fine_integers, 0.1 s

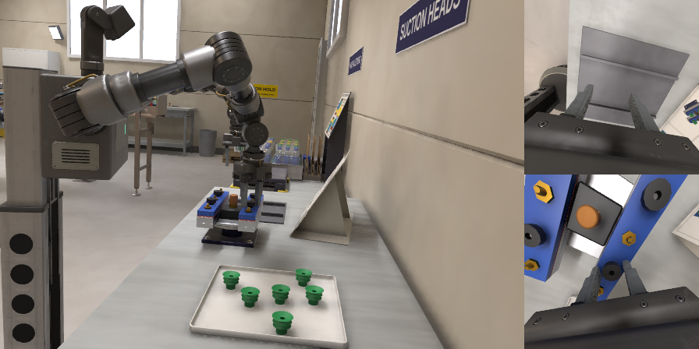R 525 -98 129, 0 0 -100, 90 44 0, 38. L 528 391 166, 0 0 -100, 97 -25 0, 61. Base. Camera 328 -1397 450, 17 97 -18, 98 -16 7
52518,-9827,12909,16632,26615,60,3829,52820,39066,16608,-24776,-19277,58,6091,0,0,0

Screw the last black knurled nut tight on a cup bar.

52506,-9885,12909,14117,28036,57,29,52833,39048,16642,-24772,-19294,41,6091,2,1,-2
